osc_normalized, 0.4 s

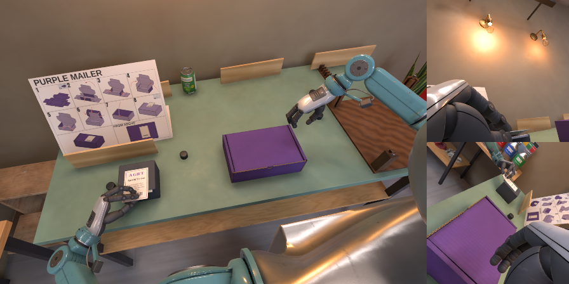R 499 -149 946, 6 0 -100, 3 100 0, 33, tips 15 22 124, 21 71 126, 4 71 126. L 377 421 883, 40 -83 -39, -68 2 -74, 0, tips 16 -41 124, 22 -51 126, 5 -60 125. Base. Camera 71 215 1517, 58 -9 -81, -19 -98 -4

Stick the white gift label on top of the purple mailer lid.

[0.001, 0.000, 0.002, 0.000, 0.000, 0.000, 0.30, 0.000, 0.000, 0.000, 0.000, 0.000, 0.000, 0.000, 0.000, 0.000, -0.032, -0.002, 0.205, -0.005, 0.004, 0.001, 1.00, 0.000, 0.000, 0.000, 0.000, 0.000, 0.000, 0.000, 0.000, 0.000, 0.000, 0.000, 0.000]
